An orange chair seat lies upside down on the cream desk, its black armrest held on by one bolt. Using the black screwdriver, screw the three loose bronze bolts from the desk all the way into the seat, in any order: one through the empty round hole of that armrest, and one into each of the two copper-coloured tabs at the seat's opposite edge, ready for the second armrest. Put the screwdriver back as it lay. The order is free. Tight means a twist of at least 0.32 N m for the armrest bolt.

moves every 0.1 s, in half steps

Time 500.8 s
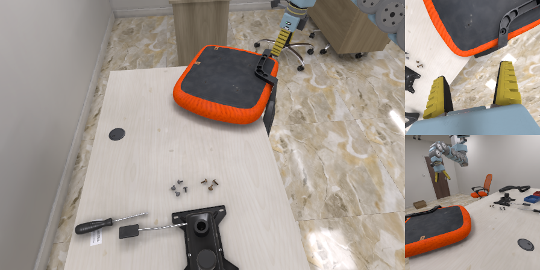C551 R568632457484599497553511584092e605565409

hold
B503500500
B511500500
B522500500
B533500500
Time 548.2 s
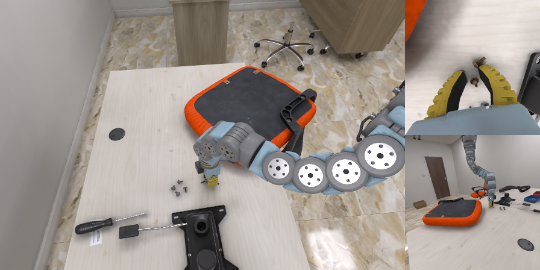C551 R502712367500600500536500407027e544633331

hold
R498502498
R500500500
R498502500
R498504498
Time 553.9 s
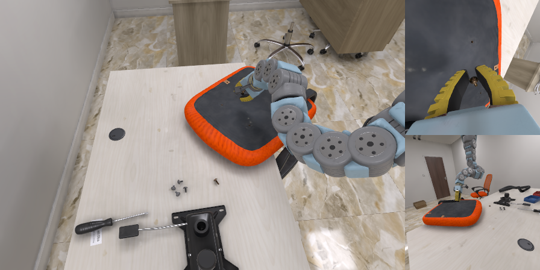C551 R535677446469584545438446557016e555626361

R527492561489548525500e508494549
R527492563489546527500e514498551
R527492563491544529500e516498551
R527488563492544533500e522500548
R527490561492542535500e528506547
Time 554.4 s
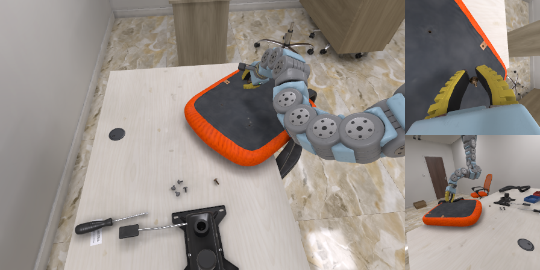C551 R543675466469580551490444582016e559625376

R527492561492538537500
R525492560495536541500e533506543
R527490561497534543500e541514540
R527492559497532545500
R525490562498530549500
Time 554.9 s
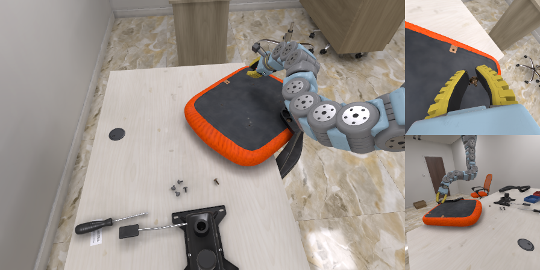C551 R551673483459570559539455581016e569627389

R525490558498526549500
R527490557500524550500
R527490557502522552500
R524490556502520550500
R522494554502520548500
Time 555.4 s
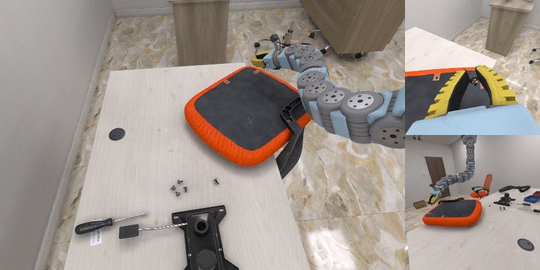C551 R558670500446547569572483568016e583630400

R519502546503516544500
R515522528501510528500
R509542511501504512500
R502550502500502504500
R502548498
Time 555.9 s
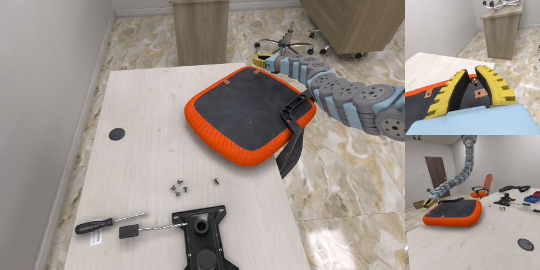C551 R561678507443534575580501560016e597637405

R500526498
R500510498
hold
hold
R496510502
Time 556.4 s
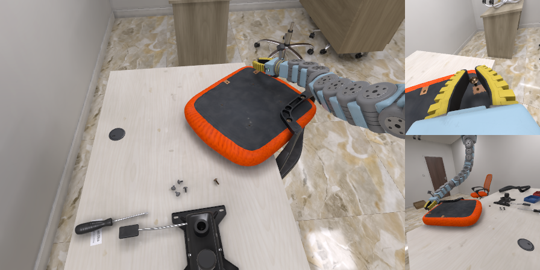C551 R561681507443534575580501561016e600638406

R496520504
R500520502
R498516500
hold
hold
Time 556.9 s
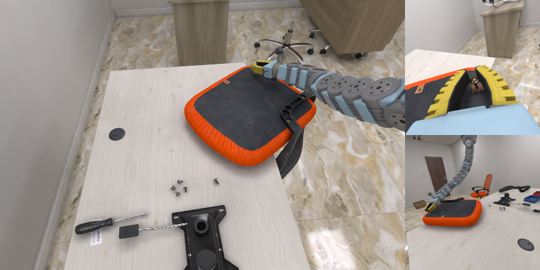C551 R560686508443534575580500561016e604639408

hold
R502502498
R502502498
R500504498
hold
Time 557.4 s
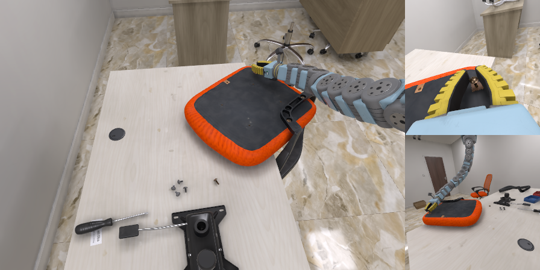C551 R560686507443534575580500561016e604640408

R500502500
R500502500
hold
hold
hold
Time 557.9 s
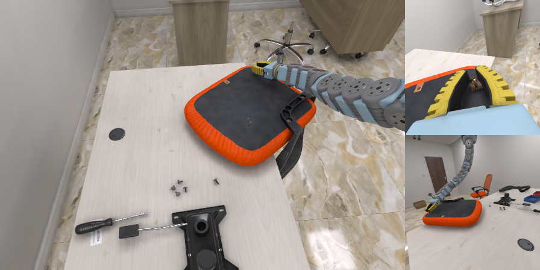C551 R561687507443534575580500561016e604640408

hold
R500502502
hold
R500500500
hold
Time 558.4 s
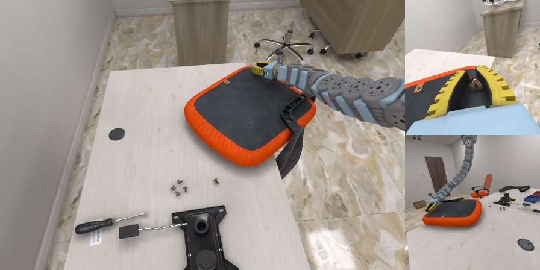C551 R560687508443534575580500561016e605640408

hold
hold
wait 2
R500500502500500500517
hold
hold
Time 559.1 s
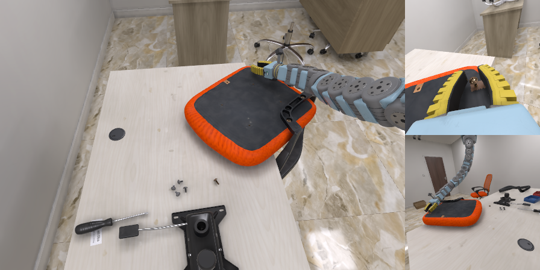C551 R561687508443534575580501561033e605640408

hold
hold
hold
R498478498
R496456498502498500517
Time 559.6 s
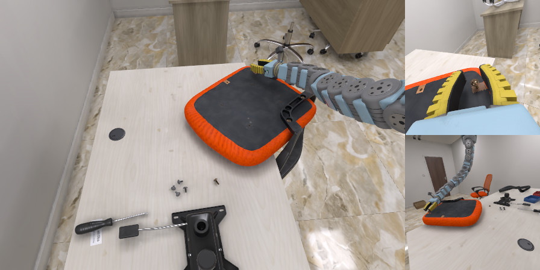C551 R560683507443534575579500561033e603639408

R495446494502496498500
R495444489503492494500
R480462466506482483500
R467486441511468473500
R460496430514462468500e459488473
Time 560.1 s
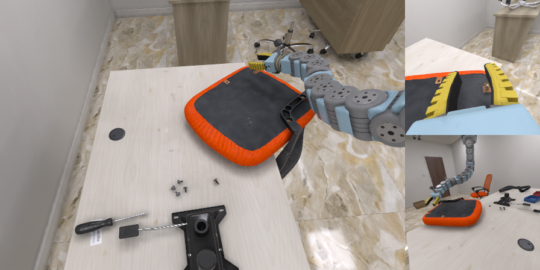C551 R556674500437539567569488572051e590634401

R458498428516460466500e461488474
R460498430516458468500e469492475
R466500431518456468500e477496478
R470500435521456469500
R472502435521456471500
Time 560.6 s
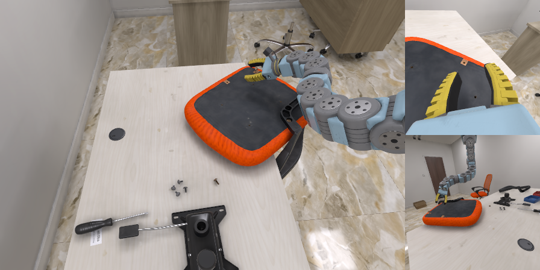C551 R547673480428550549529458586051e581632393

R477500438521454471500
R477500440523454473500
R479500442523454475500
R479502440524452477500
R484500449526454479500
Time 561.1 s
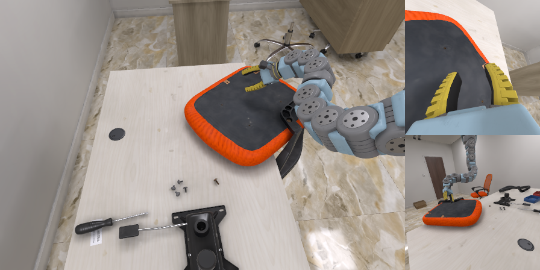C551 R542674461426561528476437574051e579634387

R484500447526452479500
R484500451526452481500
R485498453526452483500
R487500453526452483500
R487500453526452485500
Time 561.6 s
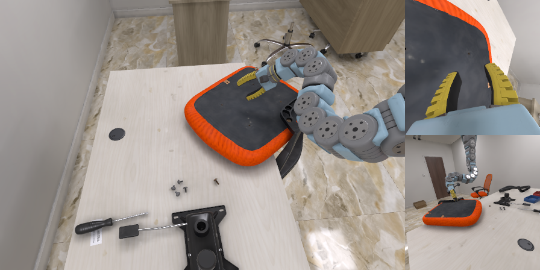C551 R538674448429569513439430538051e580636384

R487500457527452487500
R487500459527450487500
R485500459525450489500
R487502461525450491500
R487500461525450491500e519510504
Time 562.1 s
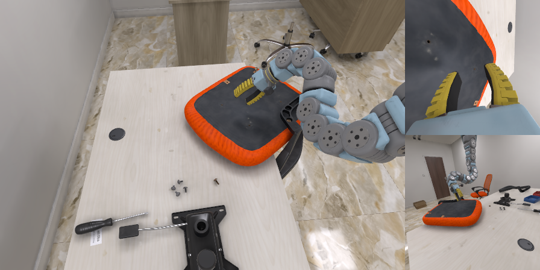C551 R535674438433574501426433493051e582639382

R487500461525450491500e533514510
R486500463525450493500e540512514
R488500465525450493500e534506516
R486500465524450495500e537502522
R486500467524450495500e542498529
